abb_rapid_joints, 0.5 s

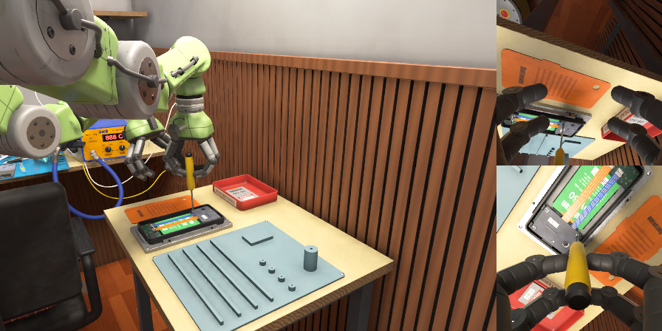R joints -41 44 12 42 139 121 55, 521 189 920, 0 0 -100, -57 82 0, 11, tips 18 -14 130, 18 13 131, -18 6 130, -18 -6 130. L joints 30 18 8 83 143 152 -71, 506 323 895, 9 -42 -90, 98 22 0, 60, tips 18 38 138, 18 -38 139, -18 -39 139, -18 38 139. Torso joints 766. Base. Camera 116 -478 1218, 61 72 -34, 76 -65 0
T_ROB_R: MoveAbsJ [-41.2,44.0,11.8,42.1,138.7,121.1,55.0], vmax, fine, tool0;
T_ROB_R: g_MoveTo 10.9;
T_ROB_R: Set_thumb [18.2,-14.3,130.3];
T_ROB_R: Set_index [18.4,12.5,130.7];
T_ROB_R: Set_middle [-18.4,6.0,129.7];
T_ROB_R: Set_ring [-18.4,-5.6,129.7];
T_ROB_L: MoveAbsJ [29.7,18.3,8.2,82.5,143.3,151.8,-70.7], vmax, fine, tool0;
T_ROB_L: g_MoveTo 60.3;
T_ROB_L: Set_thumb [18.2,37.8,138.1];
T_ROB_L: Set_index [18.4,-38.5,138.8];
T_ROB_L: Set_middle [-18.4,-38.7,138.9];
T_ROB_L: Set_ring [-18.4,38.3,138.8];
Set_torso [766.2];
Set_base [0.0,0.0,0.0];

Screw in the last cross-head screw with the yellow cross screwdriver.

T_ROB_R: MoveAbsJ [-40.5,44.6,10.3,43.7,137.9,122.5,76.1], vmax, fine, tool0;
T_ROB_R: g_MoveTo 0.0;
T_ROB_R: Set_thumb [18.4,-6.2,126.2];
T_ROB_R: Set_index [19.4,-1.4,122.7];
T_ROB_R: Set_middle [-18.4,-5.4,122.2];
T_ROB_R: Set_ring [-18.4,5.8,122.2];
T_ROB_L: MoveAbsJ [29.8,18.3,8.2,82.5,143.3,151.8,-70.8], vmax, fine, tool0;
T_ROB_L: Set_thumb [18.2,37.7,138.2];
T_ROB_L: Set_index [18.4,-38.9,138.5];
T_ROB_L: Set_middle [-18.4,-38.8,139.1];
T_ROB_L: Set_ring [-18.4,38.6,139.0];
Set_base [-0.1,-0.1,0.0];
